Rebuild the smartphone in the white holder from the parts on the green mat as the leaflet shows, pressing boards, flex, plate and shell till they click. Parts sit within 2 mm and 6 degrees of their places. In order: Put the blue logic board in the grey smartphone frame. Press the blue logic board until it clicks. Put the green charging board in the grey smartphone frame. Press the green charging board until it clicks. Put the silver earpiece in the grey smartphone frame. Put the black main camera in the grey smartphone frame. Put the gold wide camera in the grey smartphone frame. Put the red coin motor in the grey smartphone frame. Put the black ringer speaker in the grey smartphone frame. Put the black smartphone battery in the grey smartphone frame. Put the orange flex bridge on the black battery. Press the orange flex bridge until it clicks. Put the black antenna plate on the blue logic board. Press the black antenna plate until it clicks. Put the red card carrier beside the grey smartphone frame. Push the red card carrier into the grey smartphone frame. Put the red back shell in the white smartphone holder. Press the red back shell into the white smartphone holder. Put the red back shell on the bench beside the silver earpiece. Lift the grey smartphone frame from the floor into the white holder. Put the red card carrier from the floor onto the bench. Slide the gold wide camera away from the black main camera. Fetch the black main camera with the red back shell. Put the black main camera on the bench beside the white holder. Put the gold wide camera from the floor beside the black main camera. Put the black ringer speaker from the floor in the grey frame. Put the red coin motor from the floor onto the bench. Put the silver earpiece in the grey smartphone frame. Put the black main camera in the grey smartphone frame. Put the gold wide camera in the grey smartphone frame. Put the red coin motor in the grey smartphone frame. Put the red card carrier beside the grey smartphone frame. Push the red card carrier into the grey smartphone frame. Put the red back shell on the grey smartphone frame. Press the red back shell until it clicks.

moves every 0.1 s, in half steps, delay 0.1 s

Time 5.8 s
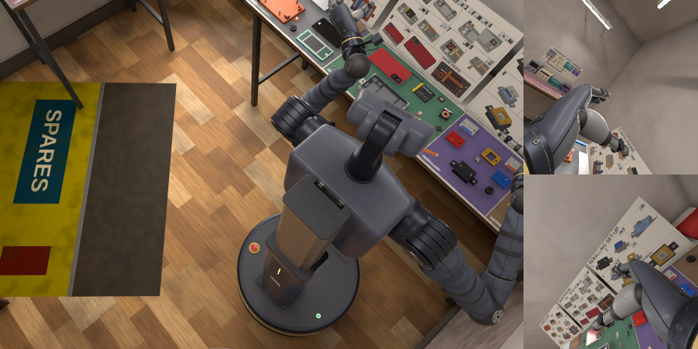C566 R693768401472508596595519527096t515488623i521606624m504606625r487607622l472604602e662806285 L577735496543497590583540462096t515512623i521394624m504394625r487393622l472396602e543820446

hold
B500500505
B500500518
R499500502 L499500502 B500500537
L496500502 B500500552
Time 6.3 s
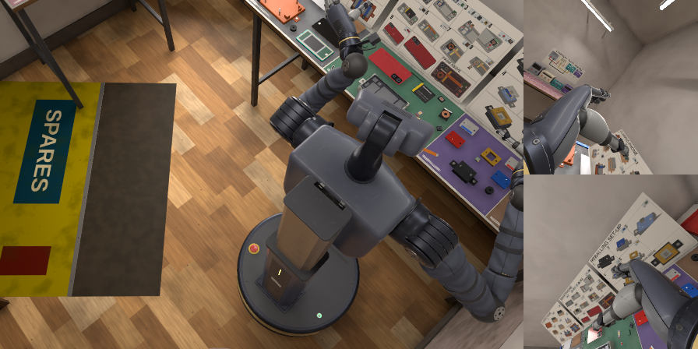C566 R691769405468508595594519530096t515488623i521606624m504606625r487607622l472604602e663806287 L572735496540497592584540465096t515512623i521394624m504394625r487393622l472396602e541820445

R496498505 B500500562
R497498503 L496500502 B500500566
B500500565
L498500499 B500500557
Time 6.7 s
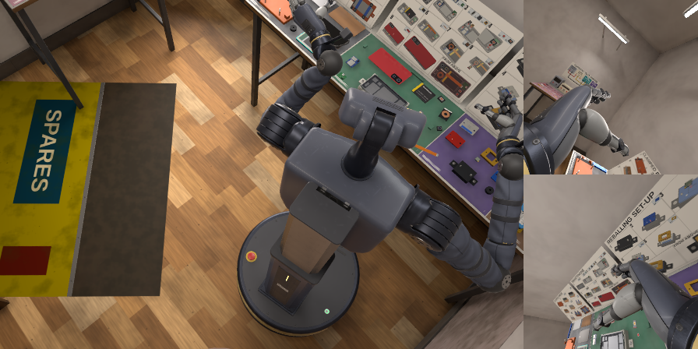C566 R678768429452508587587519546096t515488623i521606624m504606625r487607622l472604602e672806306 L544735497522497597590540481096t515512623i521394624m504394625r487393622l472396602e524820441

B500500544
R501500498 L501500498 B500500527
R503500497 L504500498
R504500495 L506498500
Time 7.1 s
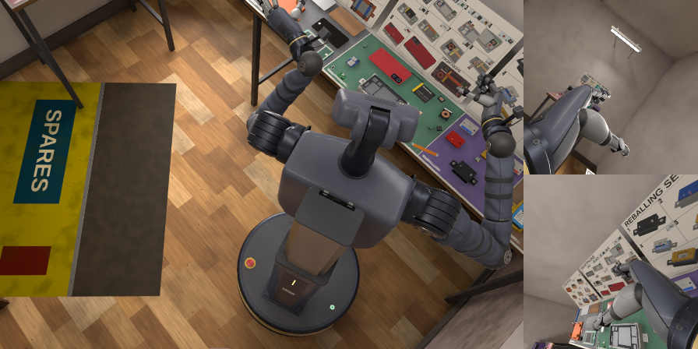C566 R667768443442508581581519556096t515488623i521606624m504606625r487607622l472604602e676806323 L526735495511497599591540491096t515512623i521394624m504394625r487393622l472396602e511820436

hold
hold
hold
hold
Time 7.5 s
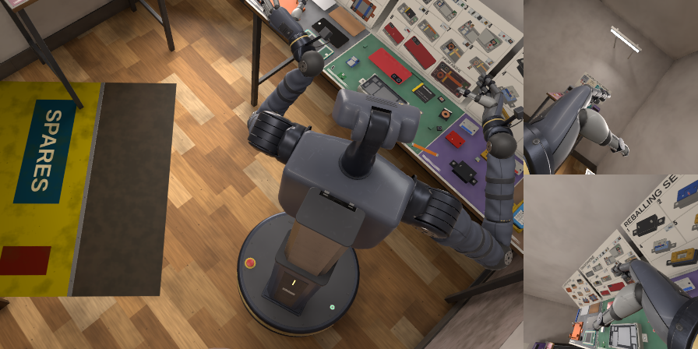C566 R668768442442508581581519556096t515488623i521606624m504606625r487607622l472604602e676805322 L527735495511497599591540491096t515512623i521394624m504394625r487393622l472396602e512820436

hold
hold
Lm500503500
Li498500500m500520498r500513502l500503502
Li496500500m500547483r501546492l502524507
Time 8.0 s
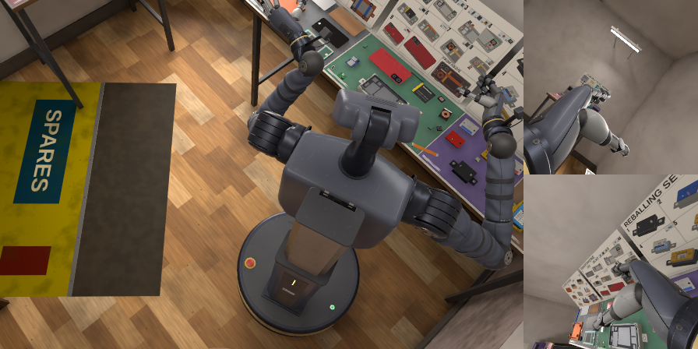C566 R668768442442508581581519556096t515488623i521606624m504606625r487607622l472604602e676805322 L527735495511497599591540491096t515512623i521394624m504396625r487394622l472396602e512820436

Li495500500m502555459r502561468l506556494
Lm503538455r502548450l507560465
Li498500500m502514468r502520459l504536454
Ll501508468
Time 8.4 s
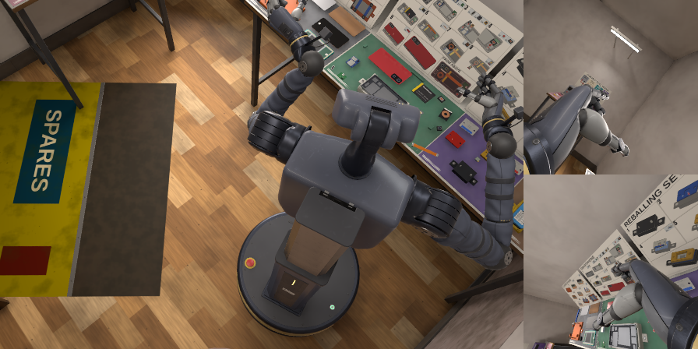C566 R668768442442508581581519556096t515488623i521606624m504606625r487607622l472604602e676805322 L528735495511497599591540491072t515512623i516396624m506455582r490459582l478460584e512820436

Ll500499486
Lr500500494l501499494
Rm500497500
Ri498500500m500480498r500487501l500497502 Lr500500498
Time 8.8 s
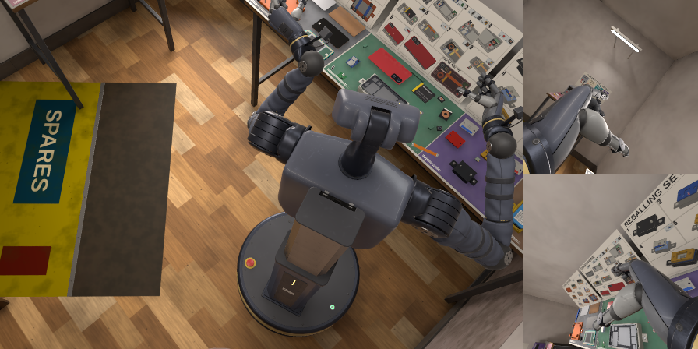C566 R668768442442508581581519556096t515488623i521606624m504606625r487607622l472604602e676805322 L527735495511497599591540491072t515512623i515394624m506456575r490460568l479461560e512820436

Ri496500500m501453483r500460494l502476507 Lr500500499
Ri495500500m502445459r502439468l506444494
Rm502462455r503450451l507440465
Ri498500500m501486468r502477458l504464454
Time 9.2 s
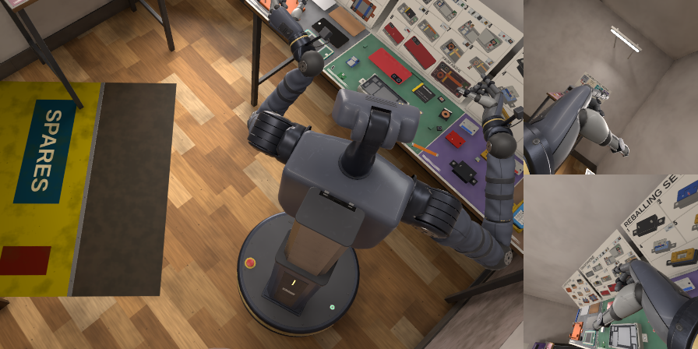C566 R668768442442508581581519556075t515488623i517605624m505550596r488551602l476560604e676805322 L527735495511497599591540491072t515512623i515394624m506456575r490460566l479461559e512820436

Rr501496479l501492468
Rl500501486
Rr500500494l501501494
L502500501
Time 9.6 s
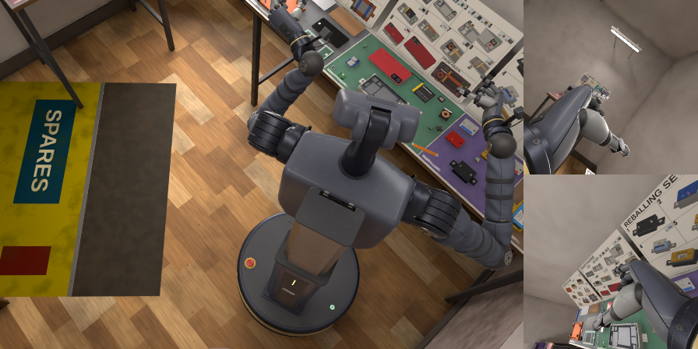C566 R668768442442508581581519556072t515488623i515605624m506544575r490540570l478539562e676805322 L527735495511497599591540491072t515512623i515394624m506456575r490460566l479461559e512820436

L506502505497502503500
L513506509496506507500
L521508516494510510500
L531512522491514513500
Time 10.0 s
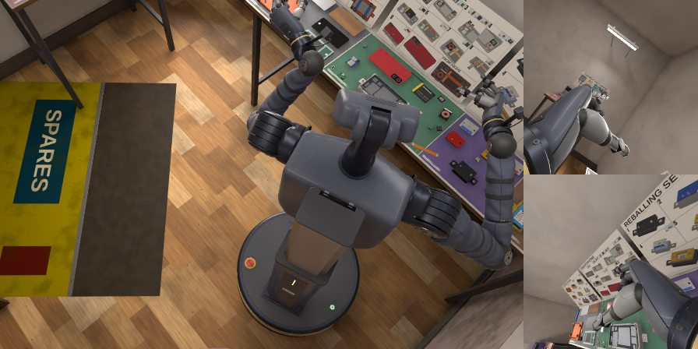C566 R668768442442508581581519556072t515488623i515606624m506544575r490540566l479539559e676805322 L530736496514499599589543487072t515512623i515394624m506456575r490460566l479461559e511820436

L540518527488518519500e478494507
L547526531486522522500e469492508
L553532533483526525500e471492506
L559538533482528527500e469490505
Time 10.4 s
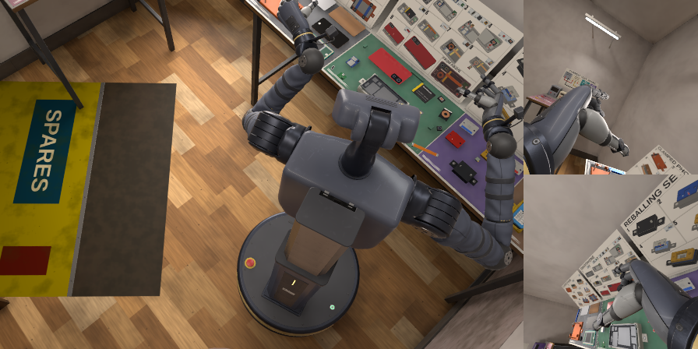C566 R668768442442508581581519556072t515488623i515606624m506544575r490540566l479539559e676806322 L539741502527511596580553471072t515512623i515394624m506456575r490460566l479461559e507819437

L564548533481532531500
L567556530479534532500
L567566524477536533500
L564572519474540533500
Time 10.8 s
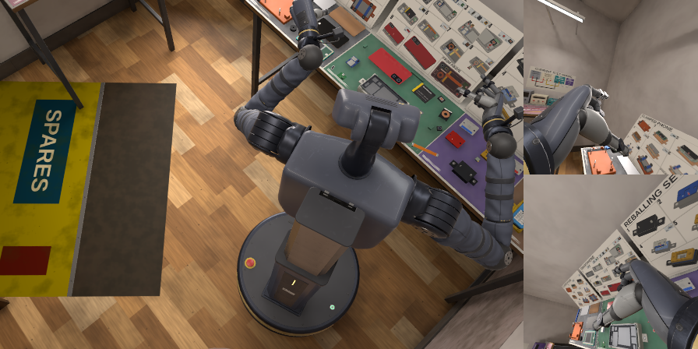C566 R668768442442508581581519556072t515488623i515606624m506544575r490540566l479539559e676805322 L554752509543533584556563446072t515512623i515394624m506456575r490460566l479461559e500817438

L560578513474542533500
L556584506474542530500
L549586498472544529500
L540586490472544526500
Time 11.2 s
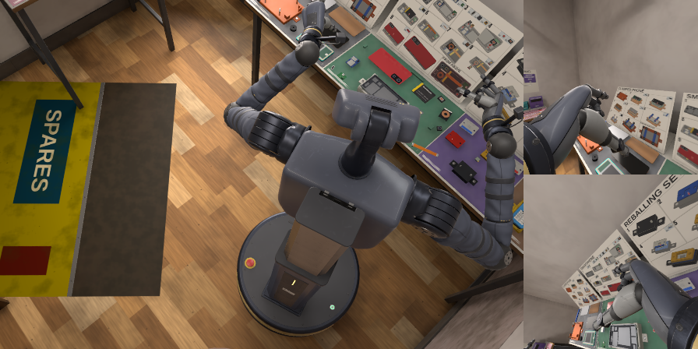C566 R668768442442508581581519556072t515488623i515606624m506544575r490540566l479539559e676805322 L567771510555559560522559422072t515512623i515394624m506456575r490460566l479461559e492813440

L531584482470544522500
L523580477469542518500
L514572472470540513500
L507564471471538509500e451464505
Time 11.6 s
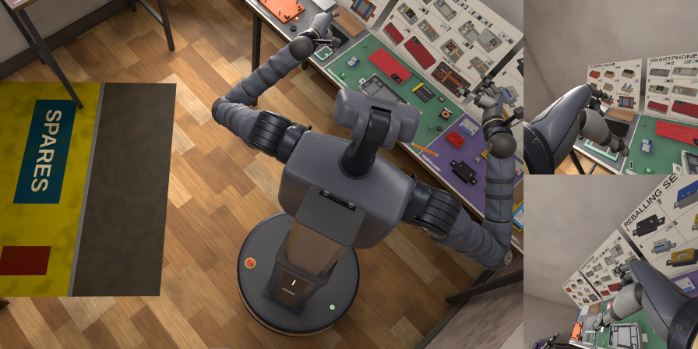C566 R668768442442508581581519556072t515488623i515606624m506544575r490540566l479539559e676805322 L574789505558577527487541410072t515512623i515394624m506456575r490460566l479461559e482808441

L501554469471536506500e454462504
L494542471472532502500e458464503
L490532472473528497500e462466501
L486524474473524495500e466466499
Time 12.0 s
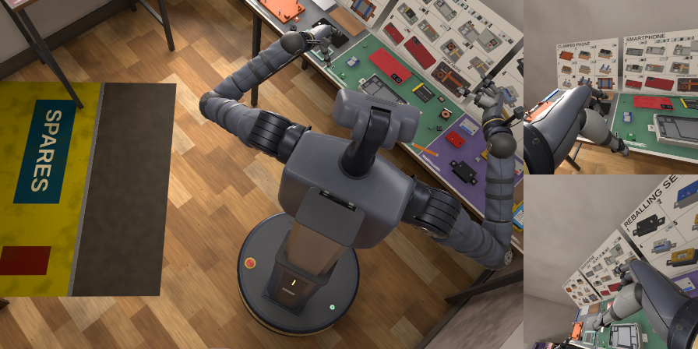C566 R668768442442508581581519556072t515488623i515606624m506544575r490540566l479539559e676805322 L574800498558581496463522410072t515512623i515394624m506456575r490460566l479461559e473801441

L484514478474520493500e467468498
L483506483477516490500e470468498
L483500485478512489500e473470497
L484496491481508488500e476472497
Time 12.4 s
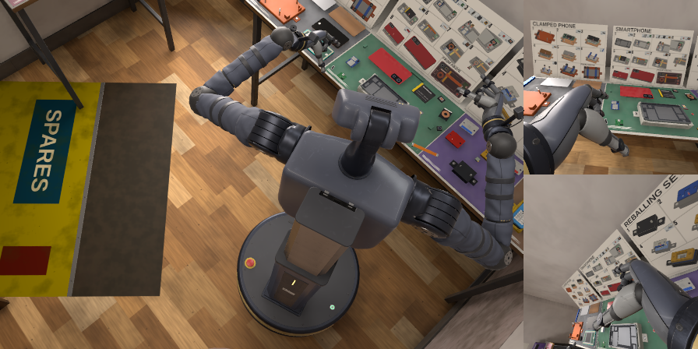C566 R668768442442508581581519556072t515488623i515606624m506544575r490540566l479539559e676805322 L570802492561575473452508413072t515512623i515394624m506456575r490460566l479461559e466794441

L486494495484506488500e480476498
L486490498485504490500e483478498
L486488501488504489500e486480498
L487490502491502492500e486482498
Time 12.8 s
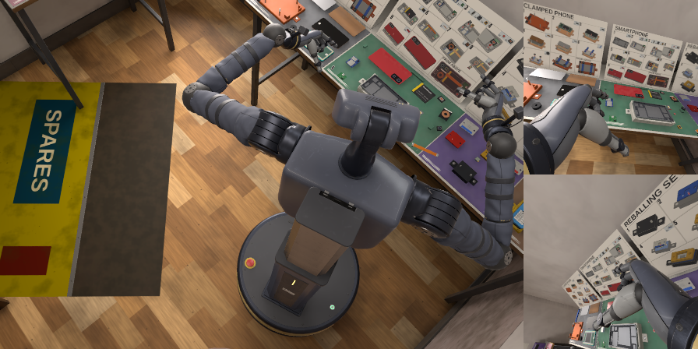C566 R668768442442508581581519556072t515488623i515606624m506544575r490540566l479539559e676805322 L567800491565566462449502414072t515512623i515394624m506456575r490460566l479461559e461788440

L490492502492500493500e489486498
L493492502494500495500e493490499
L493494502495500496500e496494499
Le498498499
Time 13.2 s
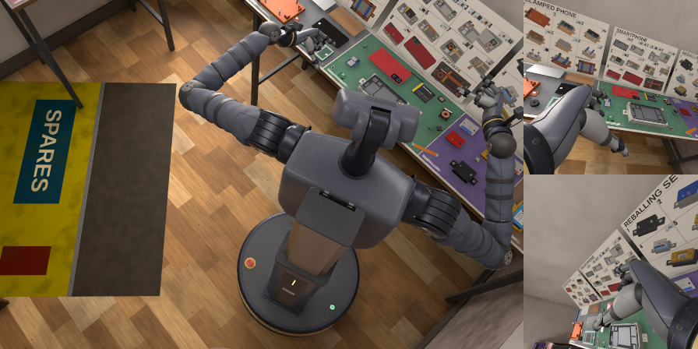C566 R668768442442508581581519556072t515488623i515606624m506544575r490540566l479539559e676806322 L565799491568561459448500414072t515512623i515394624m506456575r490460566l479461559e459785440

hold
hold
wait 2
R497500500500500503500
R496498499500498506500
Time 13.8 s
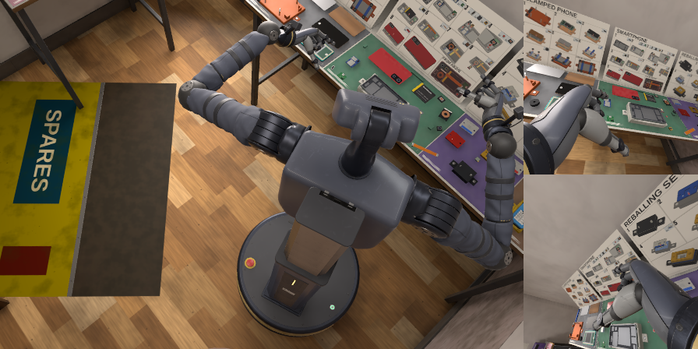C566 R668768442442508581581519556072t515488623i515606624m506544575r490540566l479539559e676805322 L565798491568560459448500414072t515512623i515394624m506456575r490460566l479461559e459785440

R493496499502496510500
R489494498502494515500e503496497
R484492500503492521500e505494497
R482490500503490524500e505494497
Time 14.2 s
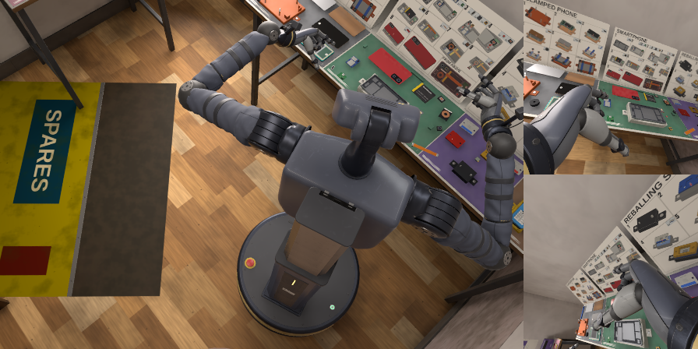C566 R666767442440503580578524558072t515488623i515606624m506544575r490540566l479539559e676806322 L565798491568560459448500414072t515512623i515394624m506456575r490460566l479461559e459785440

R480486498503488530500e503496497
R478484494504486535500e502496494
R477482493504486541500e502496494
R478478494503486545500e504494495
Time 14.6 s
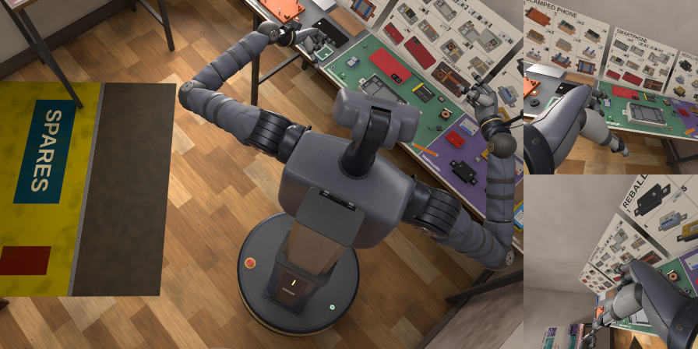C566 R662764441434487574566538565072t515488623i515606624m506544575r490540566l479539559e677805321 L565798491568560459448500414072t515512623i515394624m506456575r490460566l479461559e459785440

R480474493502484549500e504492495
R484472491503484554500e505492494
R487472491501484559500e504492493
R492470491500482564500e505492494
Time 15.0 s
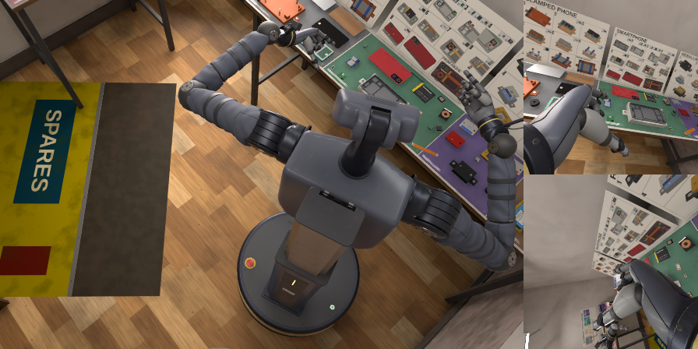C566 R658758439436461566540557572072t515488623i515606624m506544575r490540566l479539559e678803320 L565798491568560459448500414072t515512623i515394624m506456575r490460566l479461559e459785440

R498466490499482568500e505492494
R505468491496482571500e505492494
R512468492496482574500e504492493
R521472494495482578500e502494494
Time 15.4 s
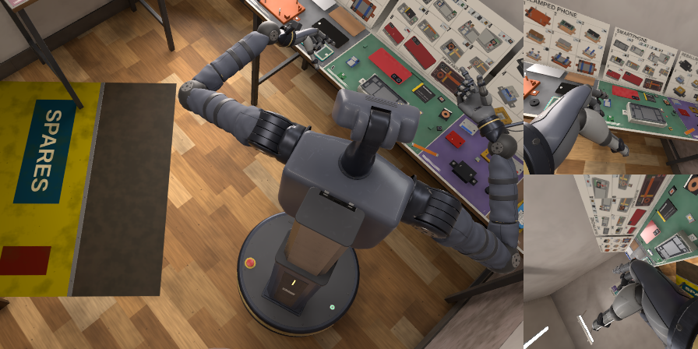C566 R658750437455434560499568573072t515488623i515606624m506544575r490540566l479539559e679801319 L565798491568560459448500414072t515512623i515394624m506456575r490460566l479461559e459785440

R527476497491482583500e502494494
R533482499488484586500e504492493
R540490500487484587500e504492493
R543498503486484589500e504492493
